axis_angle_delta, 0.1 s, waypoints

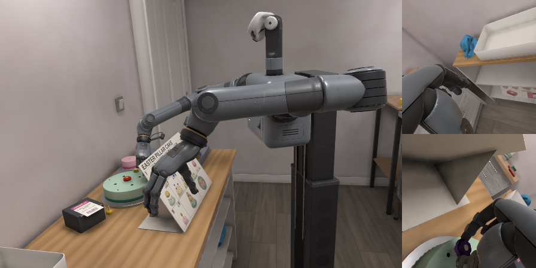R 596 -206 119, 19 7 -98, -2 100 6, 11, tips 16 27 123, 25 64 125, 6 45 64, -14 43 57. L 463 462 327, 0 0 -100, -91 -42 0, 96, tips 17 13 122, 29 -106 123, 6 -107 125, -18 -107 121. Base. Camera 442 1119 671, -9 -95 -29, -99 11 -8

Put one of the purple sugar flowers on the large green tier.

right position: 0.2 -0.2 -0.6; gripper: 0.0; thumb: 0.2 1.4 -0.3; index: -0.1 -1.5 -0.5; middle: 0.0 0.0 0.0; ring: 0.0 0.0 0.0
left position: 0.0 0.0 0.0
base: 0.0 0.0 0.0
